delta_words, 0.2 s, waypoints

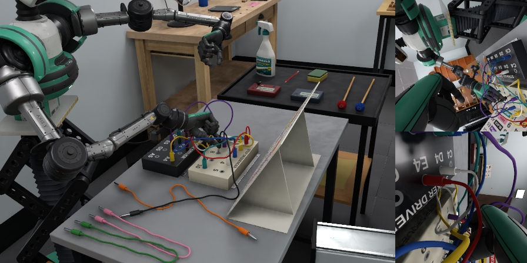R 20 660 1196, 72 63 -29, 39 -3 92, 2, tips 15 35 124, 16 58 125, 7 45 63, -10 42 56, -22 42 51. L 26 476 1451, 24 43 -87, 96 1 27, 8, tips 15 -30 124, 15 -63 125, 6 -43 74, -10 -40 66, -22 -39 59. Base. Camera 1550, -3 46 89, 100 7 0

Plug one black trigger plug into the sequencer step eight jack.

R left 6 down 3 away 2 close 2t501514495i502487495m500499501r500500500l500500500 L right 0 open 1t500500500i500500501m500500500r500500499l501499499 B500500500
